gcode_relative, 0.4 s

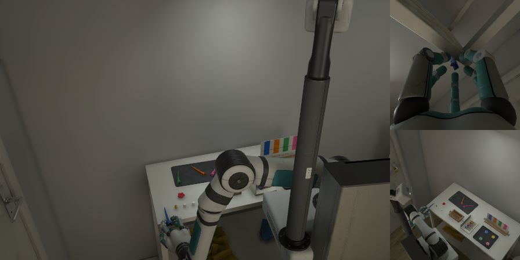R 267 566 806, 94 32 -13, -28 93 23, 39, tips 0 -27 146, 26 -8 146, 16 22 146, -16 22 146, -26 -9 146. Base. Camera -673 496 1733, 89 -5 -46, -8 -100 -4

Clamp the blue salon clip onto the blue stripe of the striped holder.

G91 G1 X0.0 Y0.0 Z0.0 A0.0 B0.0 C0.0 S25.1
M100 (thumb) 0.0 8.2 0.0
M100 (index) -7.9 2.1 0.0
M100 (middle) -5.2 -7.1 0.0
M100 (ring) 5.1 -5.8 0.4
M100 (little) 6.4 1.9 0.0
